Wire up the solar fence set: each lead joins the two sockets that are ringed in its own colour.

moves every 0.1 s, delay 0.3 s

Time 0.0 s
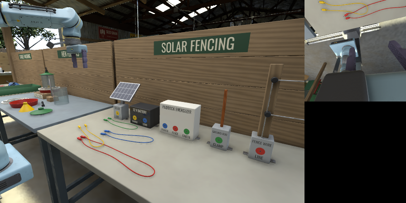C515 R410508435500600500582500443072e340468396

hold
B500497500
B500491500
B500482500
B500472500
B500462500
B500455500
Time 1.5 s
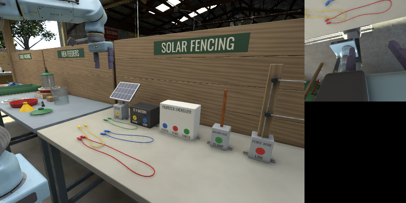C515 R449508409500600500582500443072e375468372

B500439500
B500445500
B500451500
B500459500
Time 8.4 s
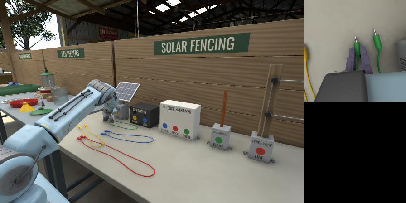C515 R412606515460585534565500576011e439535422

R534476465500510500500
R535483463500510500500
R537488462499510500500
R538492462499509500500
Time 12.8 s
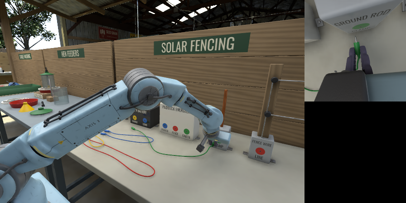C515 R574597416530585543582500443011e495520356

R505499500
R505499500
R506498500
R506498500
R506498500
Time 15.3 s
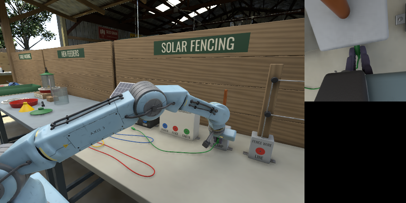C515 R581596420529586542582500443011e498529362

hold
R500500500500500500500
hold
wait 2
R500500500500500500510
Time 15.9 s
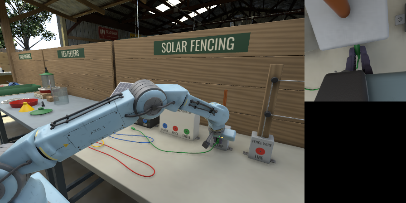C515 R581596420529586542582500443011e498529361

hold
hold
hold
hold
R497489498501498499500
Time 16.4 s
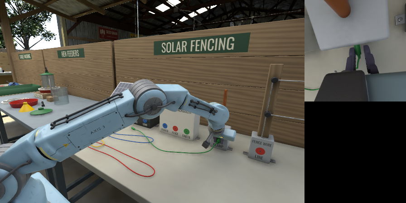C515 R581596420529586542582500443022e497529361

R493476495501495499500
R486465488500492500500
R480463483499488500500
R469473493499486500500
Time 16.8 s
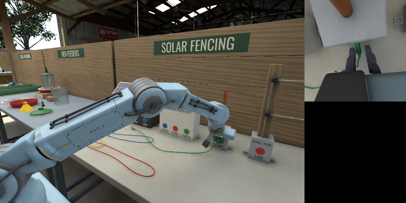C515 R580593419529585544583500445022e497527360

R459487510499485501500
R454497523499484501500
R454501527499485501500
R455503529499485501500
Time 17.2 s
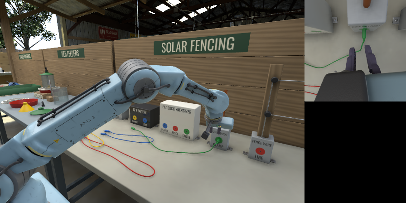C515 R569580415521586547592499461022e492514352

R454504530499485501500
R455504528499486501500
R455503528499486500500
R454503529499485500500
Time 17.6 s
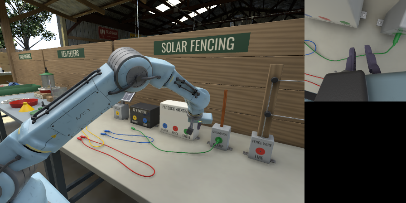C515 R549581427509586549599500483022e487507353

R456503527498485500500
R455504528498485500500
R454503529499485500500
R455503528499485500500
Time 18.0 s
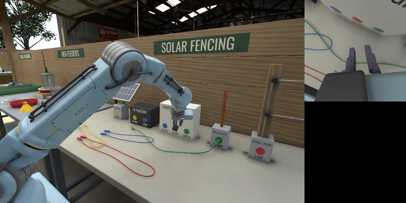C515 R529582438498587549600500504022e483503357

R456504528499485500500
R456503527499486500500
R455504527499486500500
R455505528499485500500
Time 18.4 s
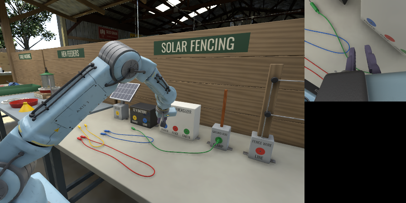C515 R509584450488588545596499527022e479502364

R457506527499485500500
R458510527499485500500
R460516525499486500500
R471520520499491499500
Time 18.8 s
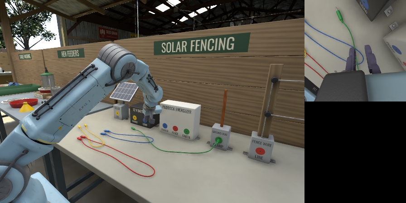C515 R490586462479589540588500548022e475503372

R483522512500496499500
R493515505
R498507501
R500500500500500500500
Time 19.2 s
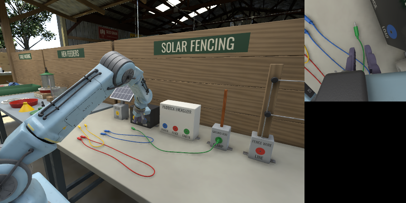C515 R475593471473590534579500562022e472508383

hold
R500500501
R496505505
R492511511
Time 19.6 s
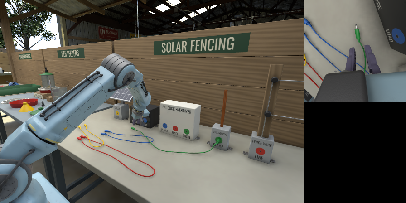C515 R473596472473590534578500562022e472510385

R489518515
R490522515
R493521510
R497518503
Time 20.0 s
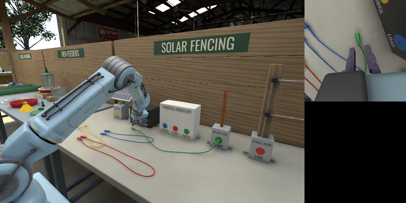C515 R471599475473590534578500562022e472512387

R500510500
hold
R500501500
hold
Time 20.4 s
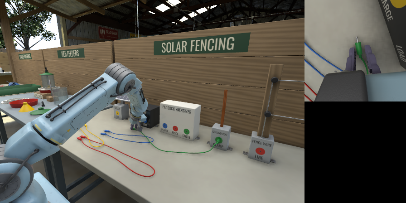C515 R469607478473590534578500562022e471518393

R500501500500500500479
hold
hold
hold
hold
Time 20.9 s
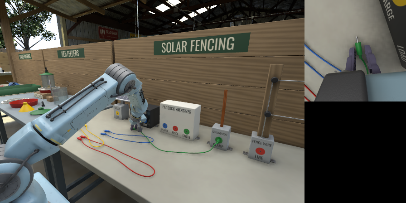C515 R469607478473590535578499562019e472518393

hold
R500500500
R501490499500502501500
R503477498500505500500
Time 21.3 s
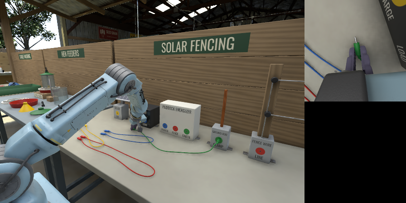C515 R469607478473590535578499562012e472518393

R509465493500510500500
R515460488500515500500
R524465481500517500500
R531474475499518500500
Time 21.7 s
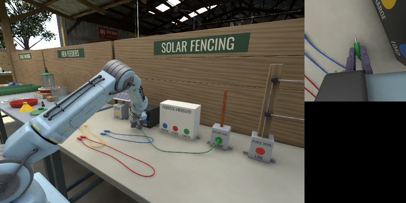C515 R470601477475590536582500558012e471515391

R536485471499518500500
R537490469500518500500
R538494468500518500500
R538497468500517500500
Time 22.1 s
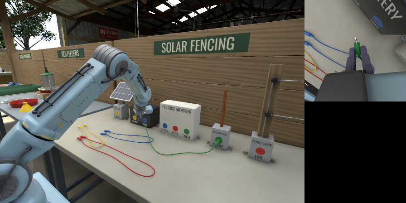C515 R481587469485590541594500535012e467503382

R537499468500517500500
R538500468500518500500
R539500467500518500500
R538500468500517500500
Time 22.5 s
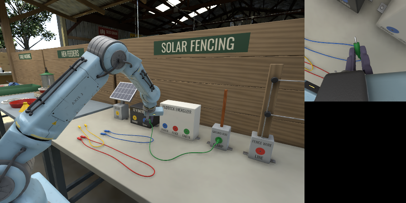C515 R498585455496590544600500509011e468497372

R538499468499518500500
R539499468499518500500
R538502474500518499500
R539507479500518499500
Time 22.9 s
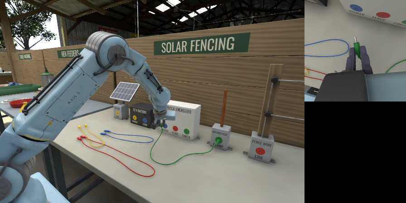C515 R515585441508590543598500481011e470495365

R533518497500517500500
R527527515500517500500
R518527523499512500500
R514520521500506499500
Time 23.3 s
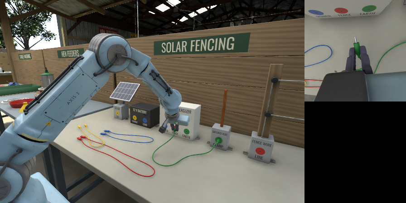C515 R532587431520590540590500456011e472496364

R508511512
R503504505500500500500
hold
hold
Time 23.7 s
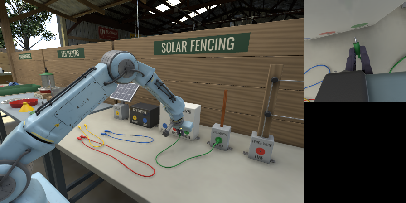C515 R540597439525590536582500443011e475506376

hold
R501500500499500500500
R504499500498500501500
R505499500498500502500
R506499499498500502500
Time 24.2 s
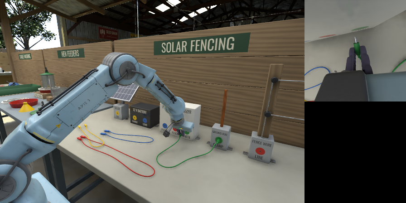C515 R540597440525590536582500443011e476507377

R506499499498500502500
R505500499498500502500
R505500501
R504500503499500500500
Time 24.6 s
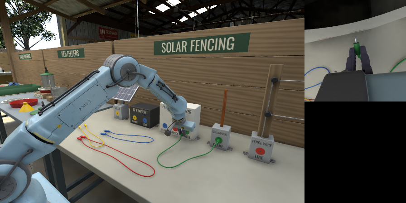C515 R542597440523591534582500443011e476509378

R503500505
R503500505
R503499505
R503499505
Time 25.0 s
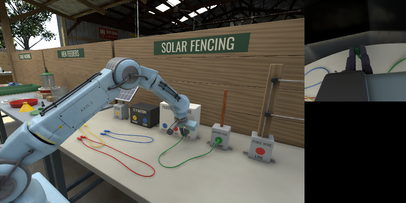C515 R544597440522592531582500443011e478511379

R504498506
R504499506
R505499507
R506499508
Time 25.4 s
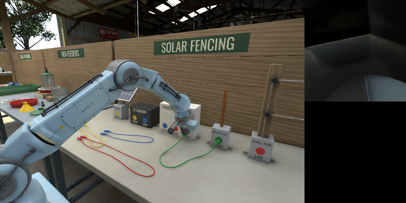C515 R545596442521593531582500443011e478513381

R506500509
R506500509
R507500510
hold
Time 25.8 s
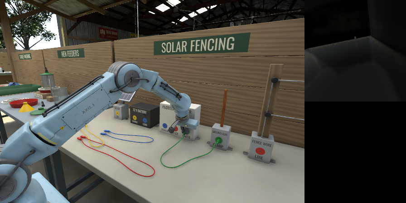C515 R546596444521593530582500443011e478515382

R501502501500500500500
R501501502501500499500
hold
hold
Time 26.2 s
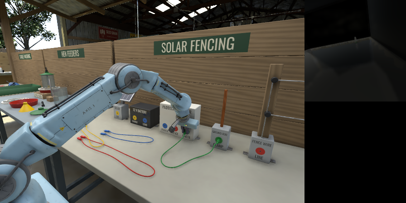C515 R546596444520593530582500443011e479516382

hold
hold
R500500500500500500500
hold
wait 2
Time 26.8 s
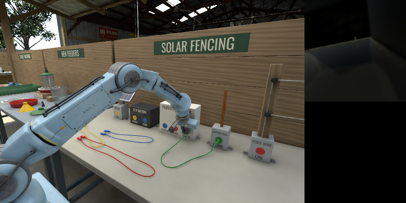C515 R546596444521593530582500443011e478515382

hold
R500500500500500500510
hold
hold
hold
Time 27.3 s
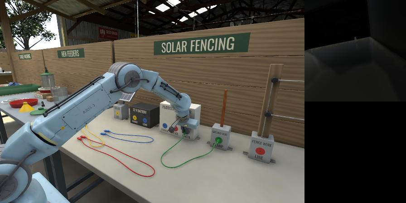C515 R546596444521593530582500443011e478515382

R499494499501498499500
R495483498502495499500
R491472493501491499500
R487468487501486500500
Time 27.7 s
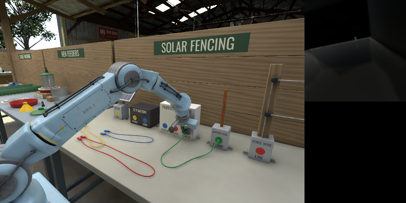C515 R546596444521593530582500443022e478515382

R482470485501482500500
R474477489501481500500
R466486498500481500500
R462496506500482500500
